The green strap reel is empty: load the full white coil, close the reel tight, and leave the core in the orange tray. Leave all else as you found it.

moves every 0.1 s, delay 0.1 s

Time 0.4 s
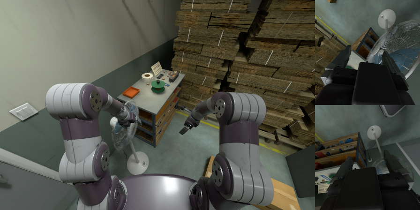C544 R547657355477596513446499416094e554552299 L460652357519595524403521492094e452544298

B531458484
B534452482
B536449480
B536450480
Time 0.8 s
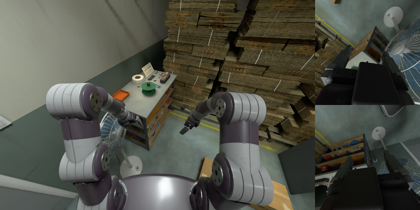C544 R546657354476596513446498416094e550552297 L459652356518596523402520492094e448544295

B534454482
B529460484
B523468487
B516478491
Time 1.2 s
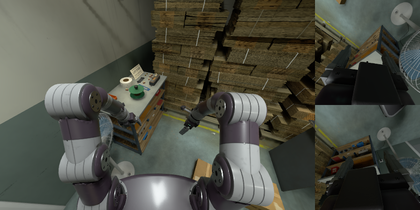C544 R546657353476596513446498416094e550551296 L459652356518596523402520492094e448544295

B508489496
B504497499
B506500500
B513499500
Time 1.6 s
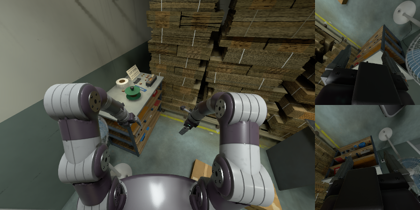C544 R545657354476596513446498416094e552551298 L458651356518596524402520492094e450544297

B520497499
B526496498
B532495498
B537494498
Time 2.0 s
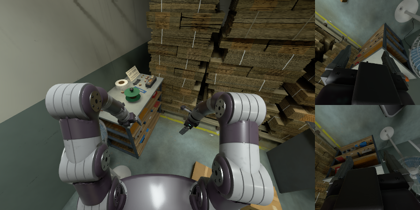C544 R546657354476596513446498416094e553552297 L459652357518595524402520492094e450544296

B542494498
B546493497
B551492497
B555492497
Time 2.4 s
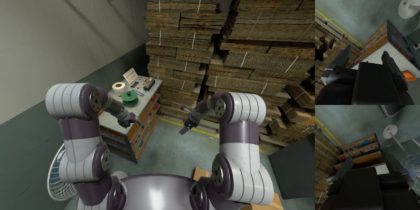C544 R546657355476596513446498416094e553552297 L459652357518595524402521492094e451544296

B559491497
B562491496
B564490496
B566490496
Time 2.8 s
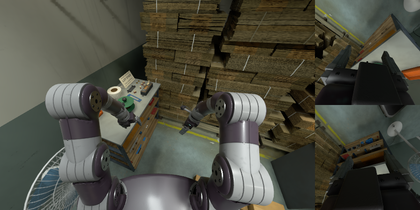C544 R546657354476596513446498416094e552552295 L459652356518596524402520492094e450544294

B567490496
B568490496
B569489496
B568489496
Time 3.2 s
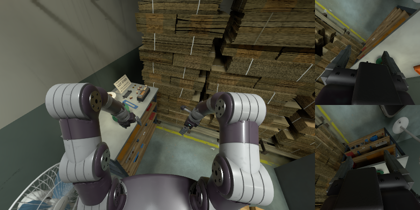C544 R546657354476596513446498416094e553552295 L459652356518596523402520492094e450544294

B567490496
B566490496
B564490496
B561491496
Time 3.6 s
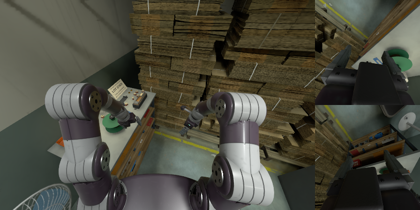C544 R546657354476596513446498416094e552551295 L459652356518596523402520492094e450544294

B557492496
B554492497
B550492497
B546493497
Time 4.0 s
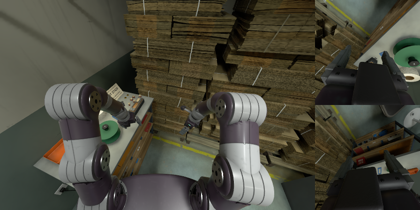C544 R546657354476596513446498416094e553551295 L459652356518596523402520492094e450544294

B541494497
B536495498
B530495499
B524496499
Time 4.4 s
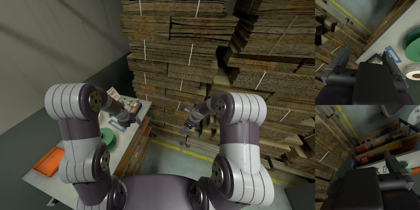C544 R546657353476596513446498416094e553551296 L459652356518596523402520492094e450544295

B518497499
B512498499
B506499500
B503499503
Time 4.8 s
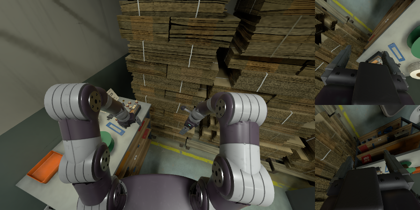C544 R546657353476596513446498416094e553551297 L459652356518596523402520492094e451544296

B505495511
B510490522
B516486533
B521482543
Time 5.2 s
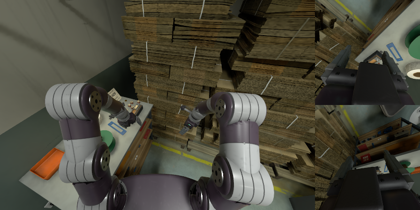C544 R546657355477596513446499416094e554551299 L459651357518595524403521492094e452544299

B526477552
B530474560
B534472566
B536470572
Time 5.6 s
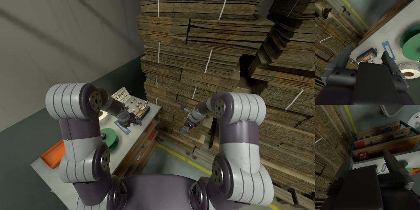C544 R546657354476596513446498416094e553552296 L459652357518595524402520492094e450544297

B539468577
B541467581
B542466582
B541466582
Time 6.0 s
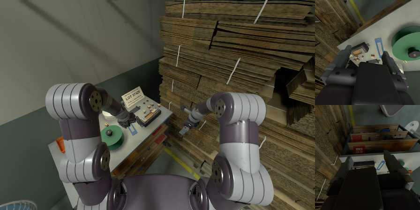C544 R546657354476596513446498416094e552552295 L459652357518595524402520492094e450544297

B540467581
B539468578
B538469574
B535471569
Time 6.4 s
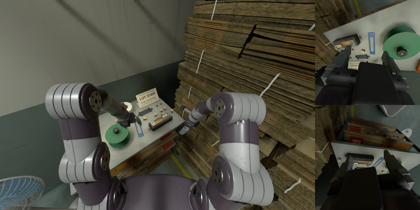C544 R546657354476596513446498416094e552551295 L459652356518596523402520492094e450544297

B531474562
B526477554
B522481545
B517485536
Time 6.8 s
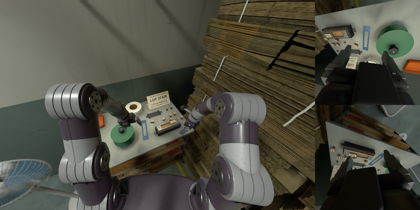C544 R546657354476596513446498416094e552551296 L459652356518596523402520492094e450544296

B512489525
B507493515
hold
hold
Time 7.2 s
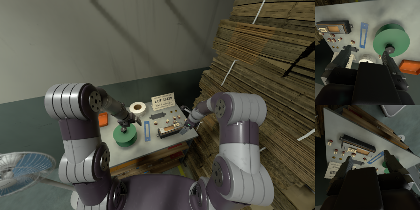C544 R546657354476596513446498416094e553551297 L459652356518596523402520492094e450544296

hold
hold
hold
hold
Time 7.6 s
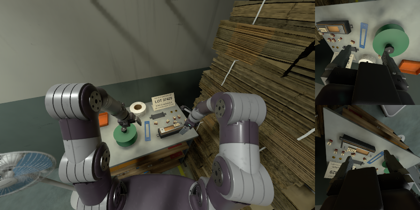C544 R546657354476596513446498416094e553551299 L459652356518595524402520492094e451544298

hold
hold
hold
B503501500
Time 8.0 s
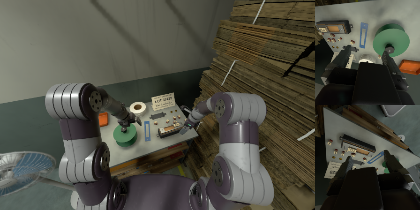C544 R546657354476596513446498416094e553551298 L459652356518596523402520492094e451544297

B513505500
B526510500
B535513500
B534513500
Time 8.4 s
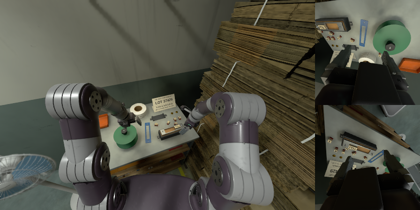C544 R546657355476596514446499416094e553552299 L459651357518595524402520492094e450544298

B523509500
hold
hold
hold
